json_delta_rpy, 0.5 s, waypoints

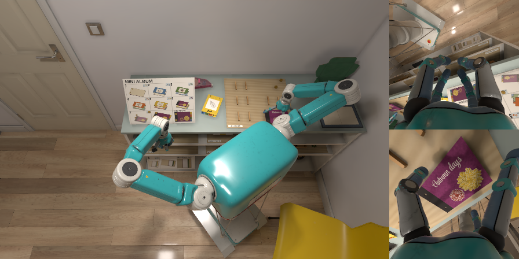R 195 -490 60, 0 -1 -100, -80 60 0, 116, tips 0 -65 123, 95 0 109, 0 65 123, -96 0 108. L 375 233 163, -1 0 -100, 25 97 0, 22, tips 0 18 123, 18 0 123, 0 -18 123, -18 0 123. Base. Camera -200 444 1327, 42 -29 -86, -59 -81 -1

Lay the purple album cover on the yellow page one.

{"right": {"position": {"x": 7.2, "y": -0.3, "z": -28.0}, "grip": 0.83, "thumb": {"thumb_x": 0.0, "thumb_y": 4.0, "thumb_z": 0.5}, "index": {"index_x": 0.9, "index_y": 0.0, "index_z": -0.5}, "middle": {"middle_x": 0.0, "middle_y": -4.0, "middle_z": 0.5}, "ring": {"ring_x": 0.1, "ring_y": 0.0, "ring_z": 0.5}}, "left": {"position": {"x": 1.0, "y": -0.1, "z": 0.5}, "rotation": {"roll": 0.0, "pitch": -0.3, "yaw": -0.8}, "thumb": {"thumb_x": 0.0, "thumb_y": 0.1, "thumb_z": 0.0}, "index": {"index_x": 0.1, "index_y": 0.0, "index_z": 0.0}, "middle": {"middle_x": 0.0, "middle_y": 0.3, "middle_z": 0.0}, "ring": {"ring_x": 0.3, "ring_y": 0.0, "ring_z": 0.1}}, "base": {"forward": 0.1, "left": 0.0, "turn_left": 0.0}}
